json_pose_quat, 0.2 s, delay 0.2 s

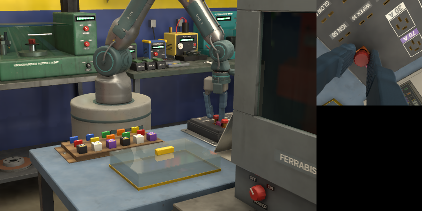R 415 262 74, -1 0 -100, 81 59 -1, 24. Base. Camera 1660 -702 499, -85 48 -24, 49 87 0
{"arm": {"position": [0.415, 0.262, 0.074], "rotation": [0.006, -0.452, -0.892, 0.000], "gripper": 0.024}, "base": [0.000, 0.000, 0.000]}

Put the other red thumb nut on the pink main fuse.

{"arm": {"position": [0.418, 0.252, 0.073], "rotation": [0.001, -0.799, -0.602, 0.001], "gripper": 0.000}}
